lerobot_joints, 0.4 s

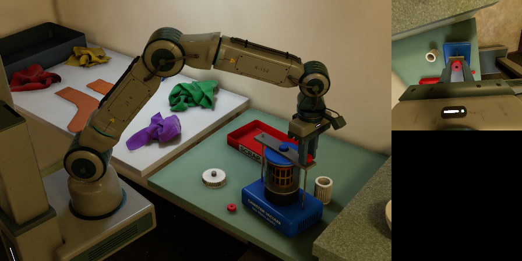R joints 45 33 -3 75 2 72 -136, 459 -432 1026, 0 0 -100, -100 3 0, 25. Torso joints 470. Base. Camera -426 -1059 1792, 54 65 -54, 75 -66 -5
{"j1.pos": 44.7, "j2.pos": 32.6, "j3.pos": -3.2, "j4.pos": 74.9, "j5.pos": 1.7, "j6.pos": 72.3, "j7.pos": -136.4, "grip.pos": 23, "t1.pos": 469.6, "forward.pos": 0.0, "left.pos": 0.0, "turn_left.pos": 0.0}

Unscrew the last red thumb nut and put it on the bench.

{"j1.pos": 47.8, "j2.pos": 32.4, "j3.pos": 1.7, "j4.pos": 74.9, "j5.pos": -1.2, "j6.pos": 72.2, "j7.pos": -162.3, "grip.pos": 19, "t1.pos": 469.8, "forward.pos": 0.0, "left.pos": 0.0, "turn_left.pos": 0.0}
